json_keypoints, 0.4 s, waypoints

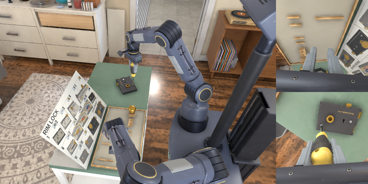R 423 -431 182, 0 0 -100, 70 -72 0, 33. L 452 3 116, 16 -49 -86, 98 -2 19, 22. Base. Camera 290 564 948, 7 -72 -69, -99 -12 3
{"right": {"points": [423.9, -431.4, 302.0, 404.8, -412.3, 182.1, 442.0, -450.5, 181.9]}, "left": {"points": [433.5, 61.9, 218.5, 472.7, 2.6, 119.6, 431.5, 3.3, 111.7]}, "base": [0.0, 0.0, 0.000]}

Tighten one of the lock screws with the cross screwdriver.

{"right": {"points": [424.5, -429.6, 297.5, 418.8, -422.1, 177.4, 428.4, -439.7, 177.5]}, "left": {"points": [433.5, 62.1, 218.6, 472.7, 2.8, 119.6, 431.5, 3.5, 111.8]}, "base": [0.0, -0.1, 0.000]}
